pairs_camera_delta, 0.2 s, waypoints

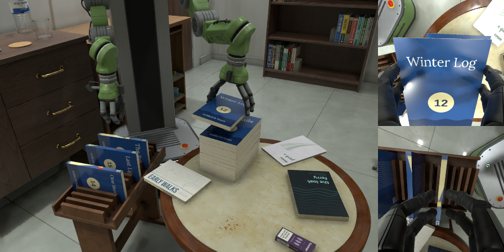R -280 -27 1167, 3 89 46, 18 -46 87, 14, tips 18 -15 147, 18 15 147, -18 15 146, -18 -15 147. L 143 -76 1089, -6 86 51, 85 32 -43, 126, tips 19 75 145, 18 -73 146, -18 -73 146, -18 75 145. Base. Camera 1150, -4 -87 -49

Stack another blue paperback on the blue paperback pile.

R: position x=-7 y=+28 z=+16 rotation rx=+1.8 ry=+5.8 rz=+2.8 grip=+1 thumb thumb_x=+0 thumb_y=+0 thumb_z=+0 index index_x=+0 index_y=+0 index_z=+0 middle middle_x=+0 middle_y=+0 middle_z=+0 ring ring_x=+0 ring_y=+0 ring_z=+0 | L: position x=+23 y=+18 z=+3 rotation rx=-1.7 ry=+3.5 rz=-4.0 grip=-8 thumb thumb_x=+0 thumb_y=-27 thumb_z=+6 index index_x=+0 index_y=+35 index_z=+6 middle middle_x=+0 middle_y=+44 middle_z=+5 ring ring_x=+0 ring_y=-44 ring_z=+7 | base forward=+0 left=+0 turn_left=+0.0
